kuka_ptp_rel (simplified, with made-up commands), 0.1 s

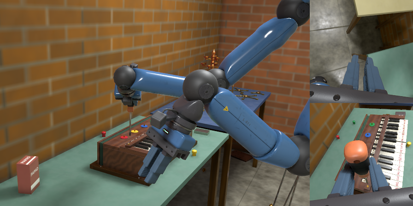R joints -8 40 60 -55 -106 -90, 639 -310 319, -7 -80 -59, -100 8 0, 31. L joints 10 15 114 0 -101 -150, 576 305 322, 46 8 -88, 58 -78 23, 15. Torso joints 785. Base. Camera 598 987 677, -4 -96 -27, -100 3 4

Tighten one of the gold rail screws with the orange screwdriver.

R: PTP_REL {A1 0.03, A2 0.04, A3 0.33, A4 -0.09, A5 -0.19, A6 -0.34}
R: GRIP(0.0)
